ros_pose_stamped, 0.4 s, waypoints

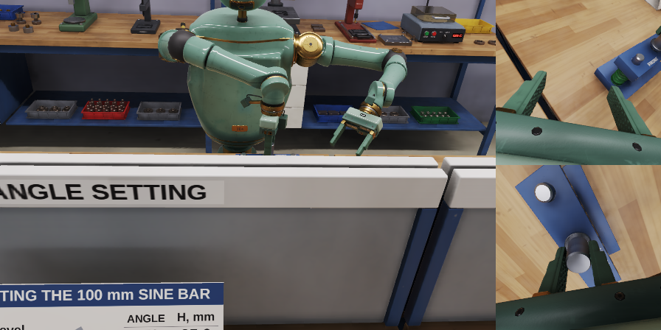R 490 74 151, 0 0 -100, -95 30 0, 27. L 495 307 162, 57 -57 -59, -71 -70 0, 80. Base. Camera 1632 -78 806, -85 7 -53, 5 100 4
right_pose: {position: {x: 0.4896, y: 0.0736, z: 0.1505}, orientation: {x: 0.593, y: -0.805, z: 0.001, w: 0.001}}
right_gripper: {position: 0.0275}
left_pose: {position: {x: 0.4955, y: 0.3072, z: 0.1615}, orientation: {x: 0.823, y: -0.342, z: 0.417, w: 0.176}}
left_gripper: {position: 0.0802}
base: {forward: 0.0000, left: 0.0000, turn_left: 0.000}

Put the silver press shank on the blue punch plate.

right_pose: {position: {x: 0.4892, y: 0.0717, z: 0.1490}, orientation: {x: 0.159, y: -0.987, z: 0.006, w: -0.001}}
right_gripper: {position: 0.0002}
left_pose: {position: {x: 0.4959, y: 0.3065, z: 0.1618}, orientation: {x: 0.823, y: -0.342, z: 0.417, w: 0.175}}
base: {forward: 0.0000, left: -0.0002, turn_left: 0.001}
